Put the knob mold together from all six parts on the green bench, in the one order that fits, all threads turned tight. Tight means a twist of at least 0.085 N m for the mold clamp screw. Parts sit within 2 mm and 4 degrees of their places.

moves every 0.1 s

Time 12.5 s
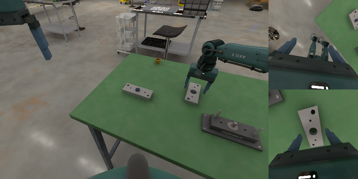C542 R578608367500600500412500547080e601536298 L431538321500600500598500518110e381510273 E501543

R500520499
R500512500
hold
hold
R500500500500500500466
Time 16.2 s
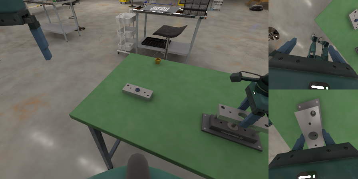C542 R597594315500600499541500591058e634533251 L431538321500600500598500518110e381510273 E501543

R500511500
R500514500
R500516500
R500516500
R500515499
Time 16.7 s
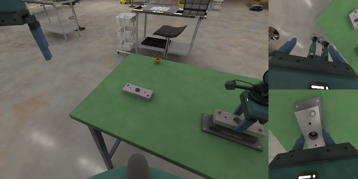C542 R597602315500600499541500591058e633534252 L431538321500600500598500518110e381510272 E501543

R500512499
R500509499
R500504499500500500500
hold
hold
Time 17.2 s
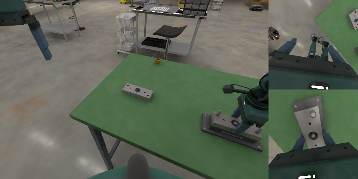C542 R597605315501600500541499591058e633535252 L431538321500600500598500518110e381510273 E501543

R500502499499500500518
hold
R500501500
hold
hold
hold
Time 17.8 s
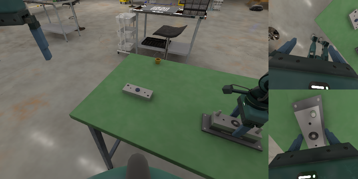C542 R597606315501600499541500591076e633535253 L431538321500600500598500518110e381510273 E501543

R500495500
R500487500500500501500
R500477500e501493494
R501469500
R500468500
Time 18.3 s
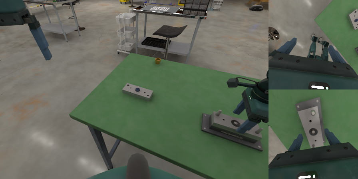C542 R597597315500600500541500591076e634533251 L431538321500600500598500518110e381510273 E501543

R500475500
R500485500
R500493500
hold
hold
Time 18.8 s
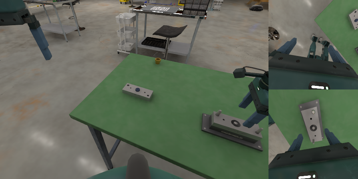C542 R597589315500600499541501591076e634532251 L431538321500600500598500518110e381510273 E501543

hold
B501500503
B505502510
B510505522
B515507534
B519509545
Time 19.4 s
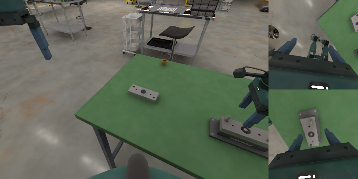C542 R595588311500600500539501592076e632531250 L429537314500600500598500520110e379509264 E501543

B523512554
B527514562
B530515570
B532516575
B534517578
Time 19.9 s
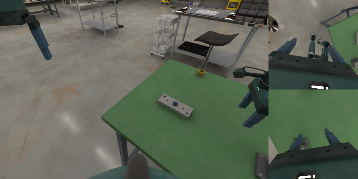C542 R593589321500600499538501592076e631532258 L427538322500600500598500521110e378510272 E501543

B534518580
B534518580
B533518579
B532517574
B529515569
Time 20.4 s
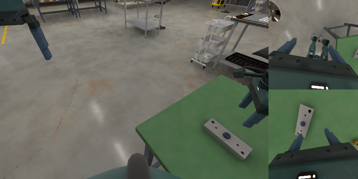C543 R592592318500600499539501592076e630534254 L426541320500600500598500521110e377512270 E501543

B527513563
B523511554
B519509544
B514507534
B510505522
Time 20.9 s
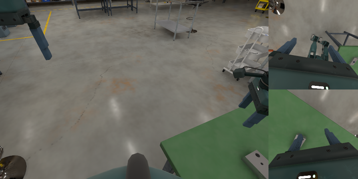C543 R594590316500600499538501592076e633533252 L428539317500600499598500521110e379511267 E501543

B505502510
hold
hold
hold
hold
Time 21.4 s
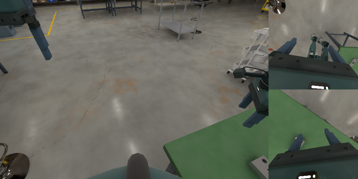C543 R597589315500600499542501591076e633532250 L431538322500600500598500517110e380510274 E501543

hold
E489497
E466491
E434482
E401474
